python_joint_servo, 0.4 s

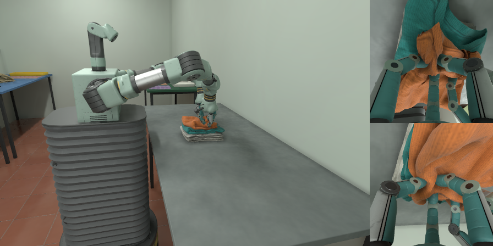R joints 113 17 -124 87 -76 60 134, 562 -35 85, 9 26 -96, 7 96 26, 16, tips 0 -17 146, 15 6 146, -12 10 145. L joints 99 22 -100 83 -99 82 2, 568 40 85, 5 -26 -96, 83 -53 19, 12, tips 0 15 144, 8 -7 143, -16 -3 145. Torso joints 261. Base. Camera 160 -1107 473, 23 92 -32, 97 -24 2
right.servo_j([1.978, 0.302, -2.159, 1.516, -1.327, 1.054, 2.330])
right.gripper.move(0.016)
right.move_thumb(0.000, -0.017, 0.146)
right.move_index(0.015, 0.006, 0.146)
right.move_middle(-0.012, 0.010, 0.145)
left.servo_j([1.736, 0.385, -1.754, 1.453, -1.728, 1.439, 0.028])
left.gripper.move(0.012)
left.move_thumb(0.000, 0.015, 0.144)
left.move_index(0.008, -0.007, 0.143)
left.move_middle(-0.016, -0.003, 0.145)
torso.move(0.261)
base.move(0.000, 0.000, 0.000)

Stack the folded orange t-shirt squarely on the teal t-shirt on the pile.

right.servo_j([1.976, 0.303, -2.158, 1.515, -1.325, 1.058, 2.316])
right.gripper.move(0.039)
right.move_thumb(0.000, -0.028, 0.147)
right.move_index(0.023, 0.015, 0.147)
right.move_middle(-0.025, 0.012, 0.147)
left.servo_j([1.734, 0.389, -1.754, 1.459, -1.731, 1.436, 0.041])
left.gripper.move(0.035)
left.move_thumb(0.000, 0.026, 0.147)
left.move_index(0.024, -0.013, 0.148)
left.move_middle(-0.022, -0.014, 0.147)
